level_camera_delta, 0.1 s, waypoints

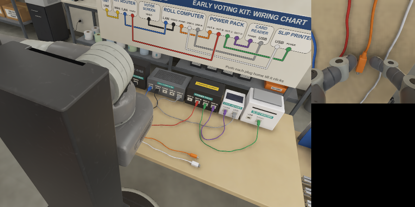R -189 751 704, -4 100 2, -15 1 -99, 19, tips 0 -22 176, 30 125 157, 0 20 178, -30 125 157. Base. Camera 775, 4 66 75, 100 -6 0

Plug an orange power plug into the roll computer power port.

R500503500500500500500t500500500m500500500r500499500 B500500500
